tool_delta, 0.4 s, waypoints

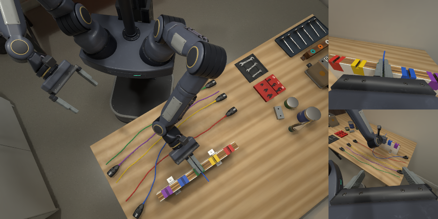R -270 668 270, 68 60 -41, -39 -18 -90, 110. L 139 844 36, 62 28 -73, -76 0 -65, 3. Camera 983, 0 95 31, 100 0 0

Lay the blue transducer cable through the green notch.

R500500500 L501522623496452501497
